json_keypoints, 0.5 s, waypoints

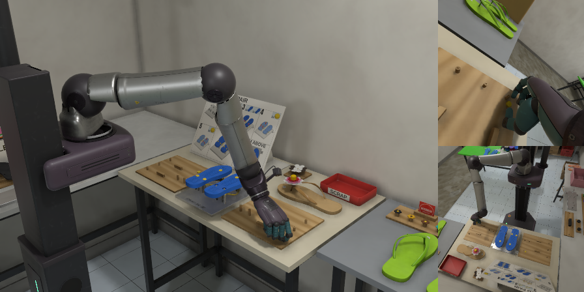R 450 -336 -1, 0 0 -100, -9 -100 0, 13, tips 17 27 106, 18 67 108, 7 44 74, -10 40 66, -21 39 59. Base. Camera -463 -1082 800, 63 68 -38, 73 -69 -3
{"arm": {"points": [450.5, -335.1, 119.3, 451.5, -319.2, -0.8, 448.5, -352.0, -0.6], "thumb": [17.1, 27.2, 106.4], "index": [17.6, 66.8, 107.7], "middle": [6.5, 43.6, 74.4], "ring": [-9.5, 39.9, 65.8], "little": [-21.2, 39.0, 59.2]}, "base": [0.0, 0.0, 0.000]}

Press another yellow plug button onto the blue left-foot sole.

{"arm": {"points": [450.4, -334.7, 115.6, 451.2, -322.3, -4.4, 448.9, -347.9, -4.3], "thumb": [17.1, 32.2, 106.4], "index": [17.6, 61.8, 107.7], "middle": [6.5, 43.6, 74.6], "ring": [-9.6, 39.9, 65.9], "little": [-21.1, 39.0, 59.2]}, "base": [0.0, 0.1, 0.000]}
